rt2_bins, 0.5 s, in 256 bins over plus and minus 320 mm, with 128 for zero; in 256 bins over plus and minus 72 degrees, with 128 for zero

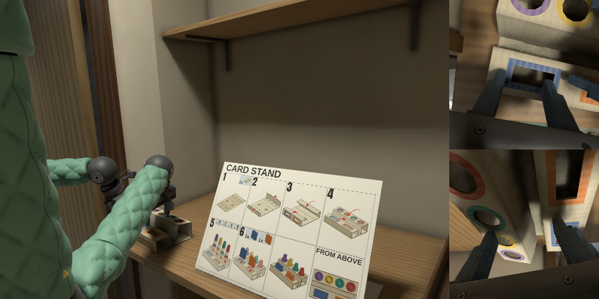R 586 121 67, 21 43 -88, -98 12 -18, 68. L 535 188 53, 38 -5 -92, -12 -99 0, 45. Base. Camera -34 -711 464, 75 63 -18, 63 -77 -6

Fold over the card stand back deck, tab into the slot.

0 128 128 127 128 128 128 97 128 128 128 128 128 128 150 128 128 128
